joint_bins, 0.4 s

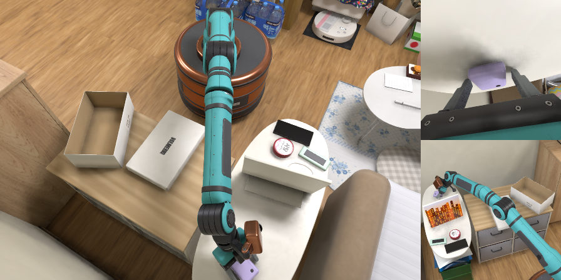R joints -27 60 40 30 54 -55, 1077 624 657, 21 56 -80, -94 35 0, 78. Camera 1209 577 1580, -45 -24 -86, -48 88 0

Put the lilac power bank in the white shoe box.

128 128 125 127 131 130 115
